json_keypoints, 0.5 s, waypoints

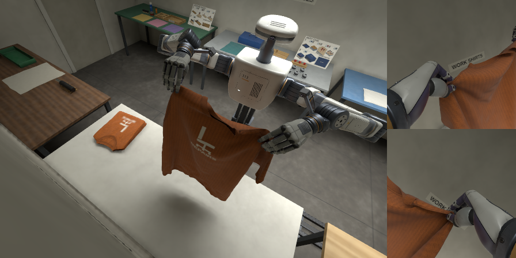R 609 -172 785, 62 19 -76, 73 22 65, 0, tips 16 41 124, 22 52 126, 4 47 126, -12 47 122, -28 49 110. L 596 173 730, 38 -56 -74, -81 18 -55, 0, tips 14 -43 124, 22 -51 126, 3 -47 125, -12 -46 121, -27 -49 109. Base. Camera 1016 132 1183, -56 -30 -77, -54 84 7
{"right": {"points": [534.4, -194.8, 875.8, 601.9, -174.5, 778.2, 616.5, -170.1, 791.3], "thumb": [16.4, 41.1, 124.2], "index": [22.3, 52.1, 126.2], "middle": [3.8, 47.3, 125.5], "ring": [-12.4, 47.3, 122.0], "little": [-28.0, 48.7, 109.6]}, "left": {"points": [551.2, 239.8, 818.5, 588.2, 174.4, 724.3, 604.5, 170.9, 735.4], "thumb": [13.7, -42.6, 124.0], "index": [21.5, -51.3, 126.0], "middle": [2.5, -47.5, 125.3], "ring": [-12.1, -46.5, 121.5], "little": [-27.2, -49.3, 109.3]}, "base": [0.0, 0.0, 0.000]}

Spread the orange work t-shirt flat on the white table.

{"right": {"points": [528.7, -209.1, 868.3, 593.5, -182.0, 770.5, 607.5, -176.1, 783.5], "thumb": [20.8, 79.1, 101.9], "index": [18.8, 27.8, 113.7], "middle": [4.9, 36.6, 119.0], "ring": [-12.4, 47.8, 122.0], "little": [-27.5, 49.1, 109.5]}, "left": {"points": [534.0, 221.3, 853.8, 590.4, 181.2, 755.2, 604.8, 175.6, 767.8], "thumb": [20.3, -79.7, 101.7], "index": [18.4, -26.8, 113.6], "middle": [5.0, -36.9, 118.9], "little": [-27.3, -50.1, 109.3]}}
